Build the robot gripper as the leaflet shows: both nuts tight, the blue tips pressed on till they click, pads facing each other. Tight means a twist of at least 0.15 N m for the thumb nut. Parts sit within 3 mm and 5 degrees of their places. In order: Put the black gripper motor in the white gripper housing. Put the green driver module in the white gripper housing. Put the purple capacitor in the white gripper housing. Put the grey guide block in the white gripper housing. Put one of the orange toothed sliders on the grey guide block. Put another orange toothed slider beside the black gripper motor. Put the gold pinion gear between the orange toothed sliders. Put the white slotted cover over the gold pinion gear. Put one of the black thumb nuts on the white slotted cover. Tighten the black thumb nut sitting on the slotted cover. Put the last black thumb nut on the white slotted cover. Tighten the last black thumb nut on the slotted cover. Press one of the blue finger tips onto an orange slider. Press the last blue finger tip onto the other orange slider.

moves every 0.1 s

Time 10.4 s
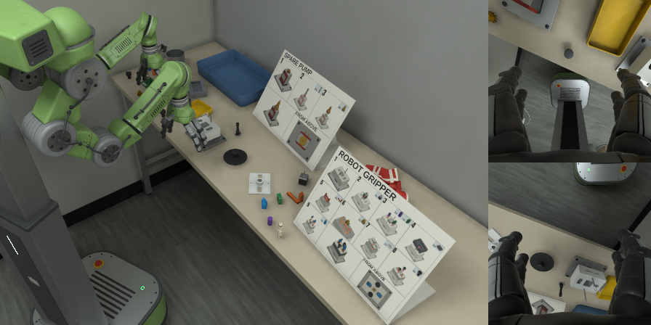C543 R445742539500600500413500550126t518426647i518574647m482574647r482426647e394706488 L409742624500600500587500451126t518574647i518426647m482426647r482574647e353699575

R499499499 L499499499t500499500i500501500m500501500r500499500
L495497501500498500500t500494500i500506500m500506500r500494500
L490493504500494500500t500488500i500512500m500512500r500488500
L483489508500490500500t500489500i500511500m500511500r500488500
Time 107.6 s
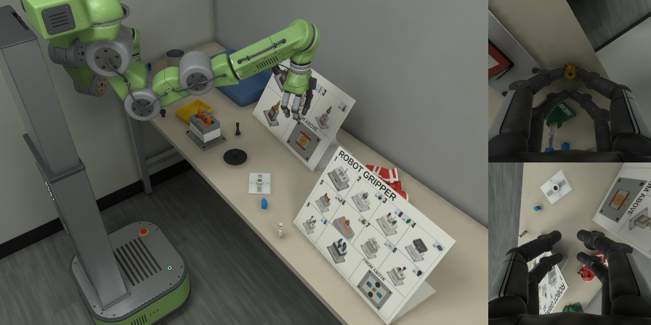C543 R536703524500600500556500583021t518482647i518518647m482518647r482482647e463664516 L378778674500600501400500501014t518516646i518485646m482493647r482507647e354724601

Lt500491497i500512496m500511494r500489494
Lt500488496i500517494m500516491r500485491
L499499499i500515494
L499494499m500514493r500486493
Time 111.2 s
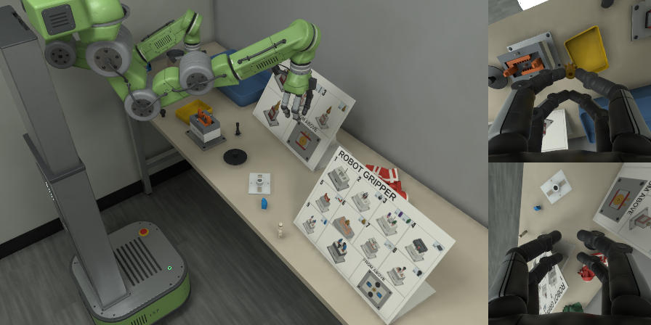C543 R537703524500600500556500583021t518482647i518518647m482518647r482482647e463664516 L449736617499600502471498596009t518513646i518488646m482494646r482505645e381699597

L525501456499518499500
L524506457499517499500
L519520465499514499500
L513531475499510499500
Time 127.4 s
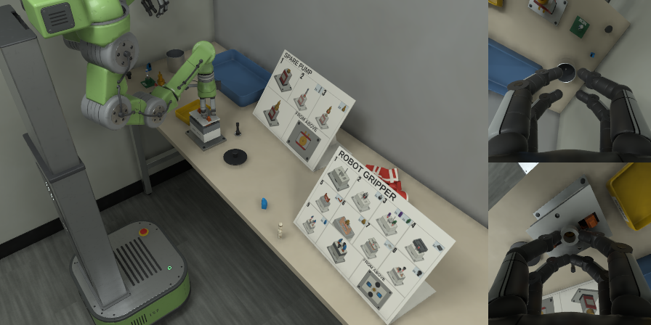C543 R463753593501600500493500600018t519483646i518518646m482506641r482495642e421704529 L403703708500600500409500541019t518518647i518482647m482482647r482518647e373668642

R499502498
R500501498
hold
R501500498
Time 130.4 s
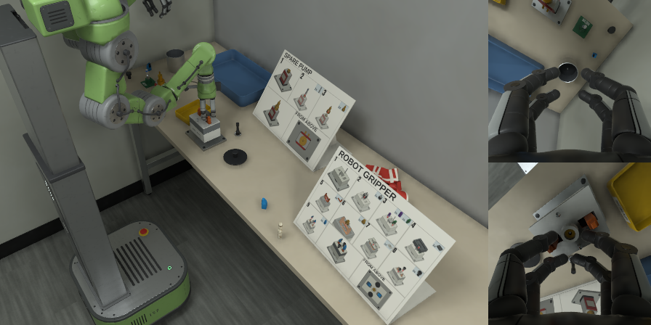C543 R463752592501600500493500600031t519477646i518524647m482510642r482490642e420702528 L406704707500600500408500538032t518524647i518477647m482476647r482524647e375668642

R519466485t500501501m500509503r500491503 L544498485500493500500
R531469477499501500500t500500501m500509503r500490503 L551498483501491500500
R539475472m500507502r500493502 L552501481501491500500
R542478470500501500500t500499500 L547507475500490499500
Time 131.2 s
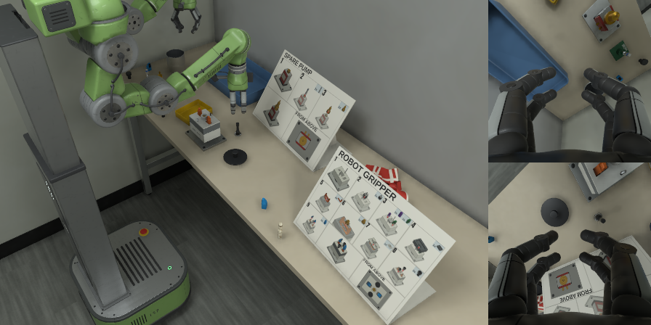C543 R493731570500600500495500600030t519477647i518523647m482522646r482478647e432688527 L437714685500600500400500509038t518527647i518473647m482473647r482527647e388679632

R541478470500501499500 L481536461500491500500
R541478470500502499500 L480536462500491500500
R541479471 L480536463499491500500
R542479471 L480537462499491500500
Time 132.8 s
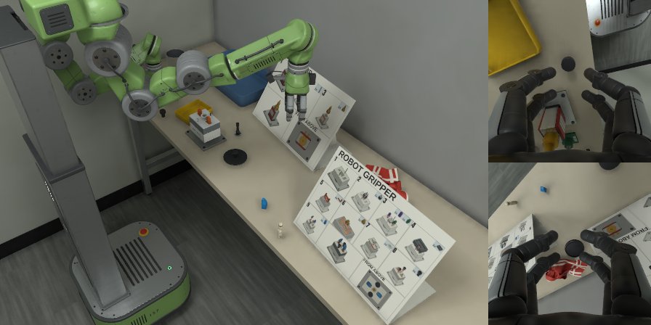C543 R535703523500600500500500600030t519477647i518523647m482522646r482477647e462663516 L408765632499600500406499466038t518527647i518473647m482473647r482527647e348722589

hold
hold
hold
hold
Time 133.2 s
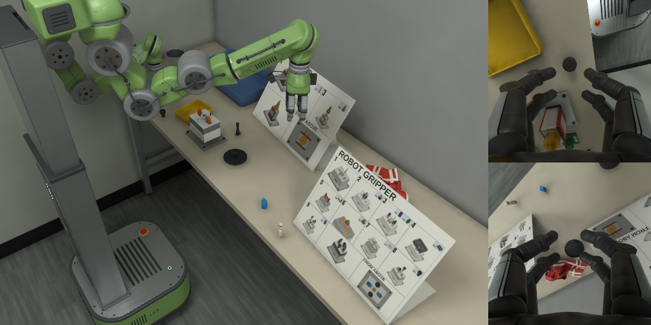C543 R536703523500600500500500600030t519477647i518523647m482522646r482477647e462663516 L409765632499600500406499466038t518527647i518473647m482473647r482527647e348722589

Le496481497
R498499501 L499500501
R497499502 L499501502
hold
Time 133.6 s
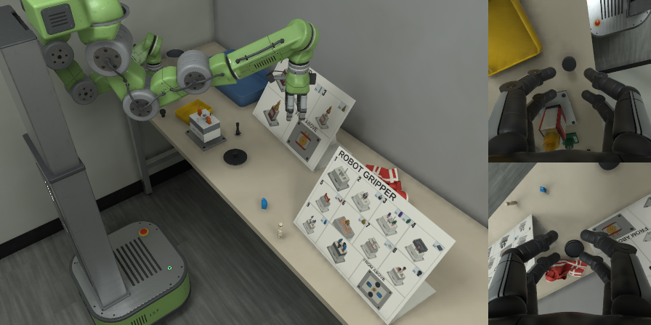C543 R535703524500600500500500600030t519477647i518523647m482522646r482477647e462663516 L409765632499600500406499466038t518527647i518473647m482473647r482527647e348722589

hold
hold
L499505500
L499512500501499499500
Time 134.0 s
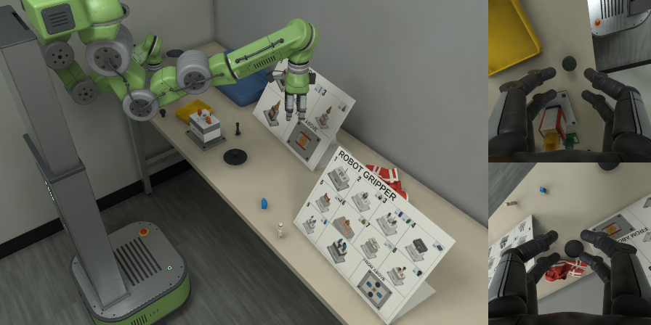C543 R535703524500600500500500600030t519477647i518523647m482522646r482477647e461663516 L409766633499600500406499466038t518527647i518473647m482473647r482527647e348722589

L499517500
L499519500
L499517500
L499513500
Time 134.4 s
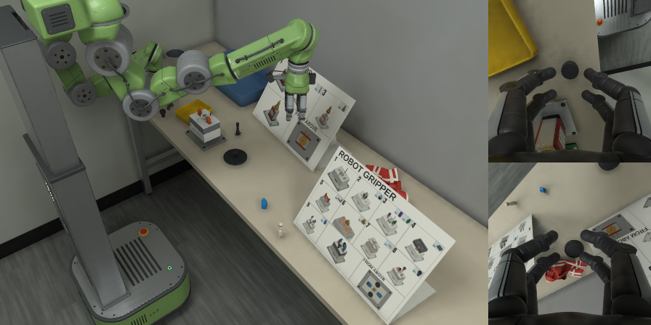C543 R535703524500600500500500600030t519477647i518523647m482522646r482477647e461663516 L409774633500600500406500465038t518527647i518473647m482473647r482527647e347724588

L499507499
hold
hold
Lt500496500i500503500m500503500r500497500
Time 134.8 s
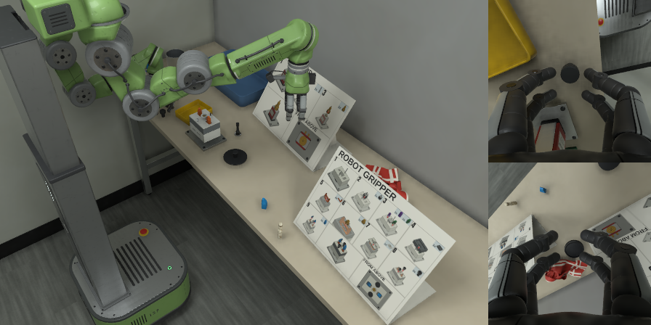C543 R535703524500600500500500600030t519477647i518523647m482522646r482477647e461663516 L409776632500600501406500465038t518527647i518473647m482473647r482527647e347724587

Lt500491500i500509500m500508500r500491500
Lt500487500i500513500m500512500r500488500
Lt500489500i500512500m500512500r500488500
Lt500499500i500501500m500505500r500494500
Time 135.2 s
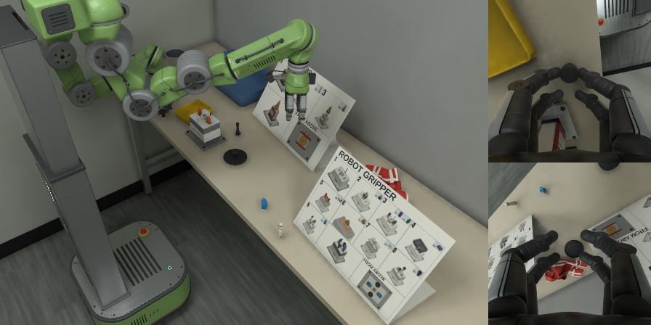C543 R535703524500600500500500600030t519477647i518523647m482522646r482477647e461663516 L409776632500600501406500465021t518517648i518481648m482485647r482515647e347724587

Lt500500499m500505500r500495500
Lt500490496i500513495m500507497r500492497
Lt500483494i500522492m500516493r500485493
L499499500t500480492i500528488m500520490r500480489
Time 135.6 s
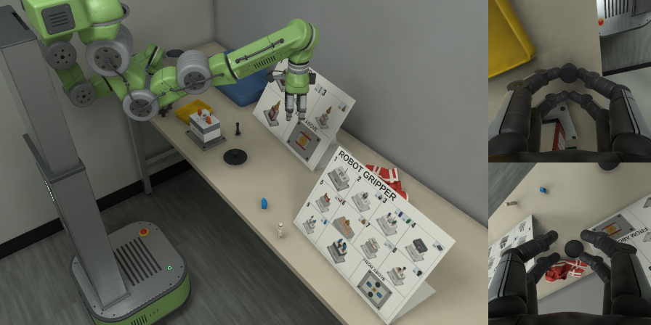C543 R535703524500600500500500600030t519477647i518523647m482522646r482477647e461663516 L409776632500600500406500465019t518516647i518481647m482494643r482506644e347724587

L499494500m500515492r500486492
L499488500m500513493
L499481500
L499477500
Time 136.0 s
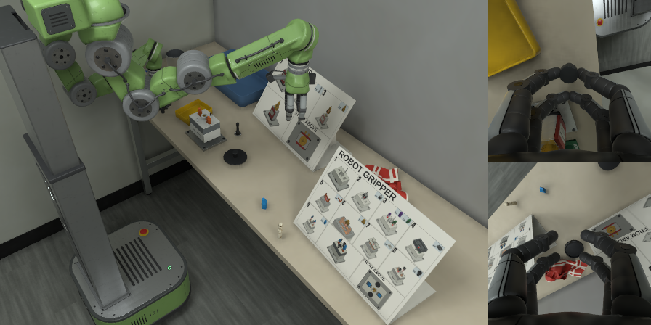C543 R535703524500600500500500600030t519477647i518523647m482522646r482477647e461663516 L409770632500600501406501465018t518516647i518481647m482494643r482505643e347723588

L499480500
L499486500
L499493500
hold
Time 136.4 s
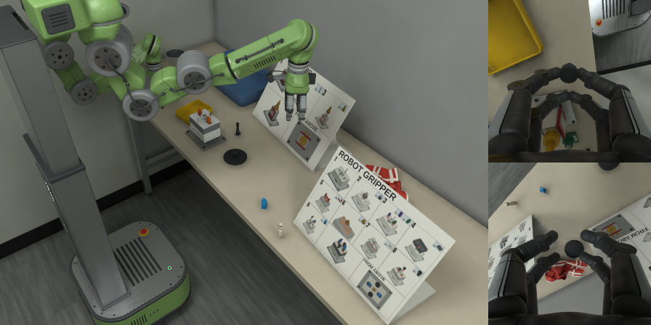C543 R535703524500600500500500600030t519477647i518523647m482522646r482477647e461663516 L409765632500600501406500465018t518516647i518481647m482494643r482505643e348722588

hold
L505495499500502500500
L513489498500505500500
L524481496500509500500
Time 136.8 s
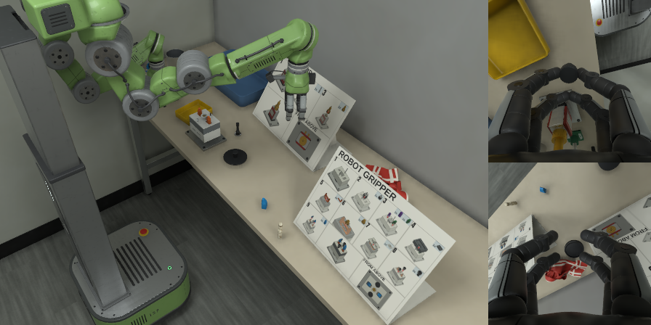C543 R535703524500600500500500600030t519477647i518523647m482522646r482477647e461663516 L413762632500600501405500470018t518516647i518481647m482494643r482505643e350722590

L533475493499512499500
L539471492499513499500
L540470492500514500500
L540471490500514500500
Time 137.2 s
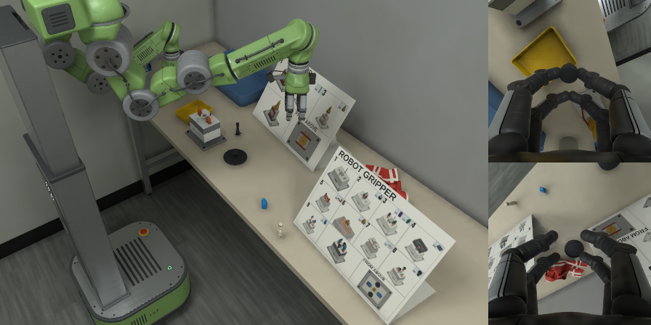C543 R535703524500600500500500600030t519477647i518523647m482522646r482477647e461663516 L430749628500600500401500490018t518516647i518481647m482494643r482505643e363716596

L541472488500514499500
L541478483500515499500
L542485478500516499500
L541494472499515499500
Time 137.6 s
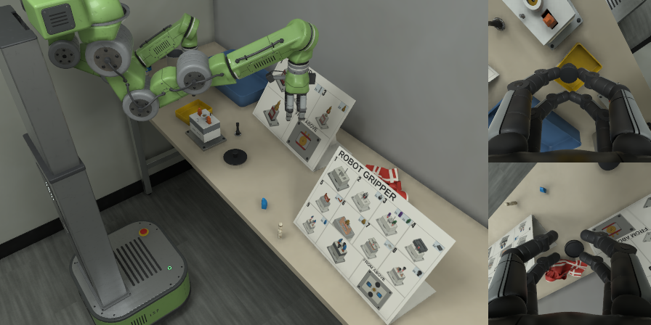C543 R535703524500600500500500600030t519477647i518523647m482522646r482477647e461663516 L449741619500600501401500513018t518516647i518481647m482494643r482505643e378707599

L538502468499514498500
L535507467500514498500
L531508468500513498500
L521509477500509499500
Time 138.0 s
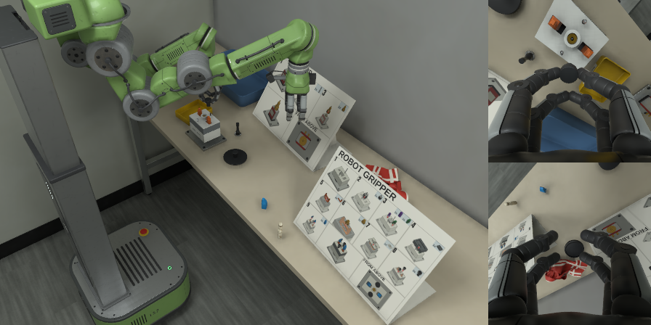C543 R535703524500600500500500600030t519477647i518523647m482522646r482477647e461663516 L464744605501600500405500532018t518516647i518481647m482494643r482505643e390707596

L510510488500504499500
L502506496
L499502500499501499500
L498500501
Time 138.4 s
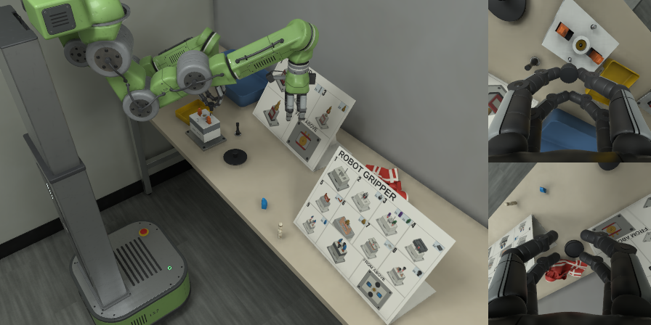C543 R535703524500600500500500600030t519477647i518523647m482522646r482477647e461663516 L466747603501600500406501535018t518516647i518481647m482494643r482505643e392708595

L498499500500500499500
hold
hold
L497499496501500499500
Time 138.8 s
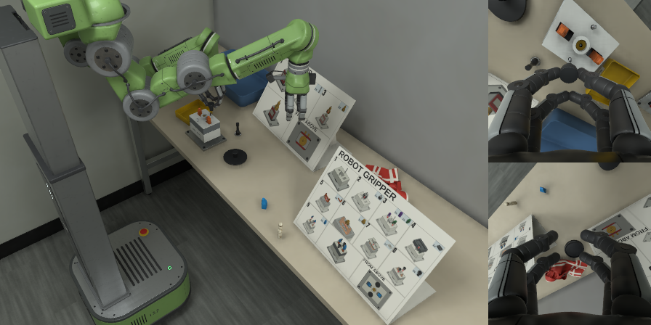C543 R535703524500600500500500600030t519477647i518523647m482522646r482477647e461663516 L466747603502600500406501535018t518516647i518481647m482494643r482505643e392709595

L495499493502500499500
L495500495
L497501499
L499503500
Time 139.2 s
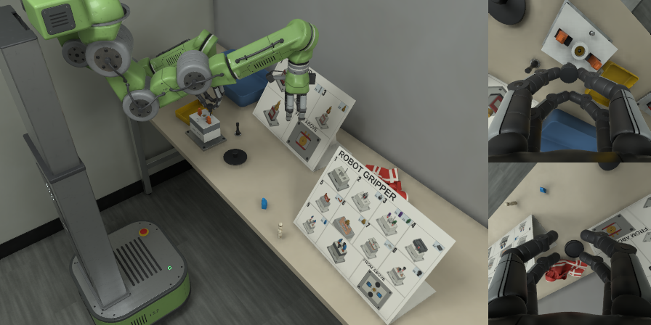C543 R535703524500600500500500600030t519477647i518523647m482522646r482477647e461663516 L465747601502600502406501535018t518516647i518481647m482494643r482505643e390710594

L499505501
L499505501
L498506500
L498505500
